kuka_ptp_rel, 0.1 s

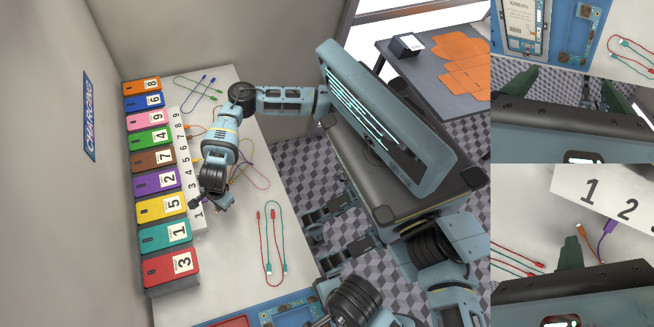R joints 115 28 -90 91 89 -88 29, 536 -117 916, 0 1 -100, 56 -83 -1, 0. L joints 137 66 -82 126 113 -107 63, 368 298 1092, 1 1 -100, -2 -100 -1, 110. Torso joints 409. Base. Camera 566 299 1857, -15 -51 -85, -96 29 0

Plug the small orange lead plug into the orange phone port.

; hold
